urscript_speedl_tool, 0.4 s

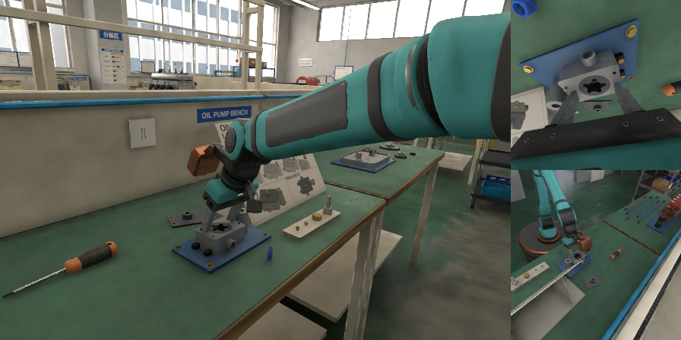R -70 320 656, -30 90 31, -71 0 -70, 65. Camera 390, 1 28 96, 100 -4 0

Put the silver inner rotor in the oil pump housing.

speedl(in_tool([-0.017, -0.008, -0.037, 0.01, 0.00, 0.03]), a=5)
rq_move(106)
